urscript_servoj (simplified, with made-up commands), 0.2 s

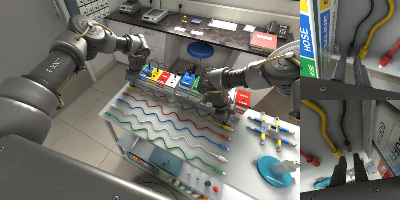R joints 97 -5 -142 76 -76 10 -90, 564 -241 43, 4 -59 -80, 97 -17 17, 16. L joints 94 16 -128 62 -65 2 -141, 666 324 42, 15 29 -95, -98 17 -10, 16. Torso joints 747. Base. Camera 122 24 617, 60 20 -78, 32 -95 0
right: servoj([1.6860, -0.0821, -2.4777, 1.3228, -1.3274, 0.1695, -1.5722])
right: rq_move(219)
left: servoj([1.6352, 0.2874, -2.2365, 1.0781, -1.1358, 0.0394, -2.4547])
left: rq_move(219)
set_torso([0.747])
set_base([0.000, 0.000, 0.0000])

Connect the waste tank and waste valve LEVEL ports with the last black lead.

right: servoj([1.6454, -0.0921, -2.4968, 1.2765, -1.3068, 0.1549, -1.5893])
left: servoj([1.5964, 0.2726, -2.2461, 1.0342, -1.1085, 0.0350, -2.4666])
set_torso([0.746])
set_base([0.000, 0.000, -0.0003])
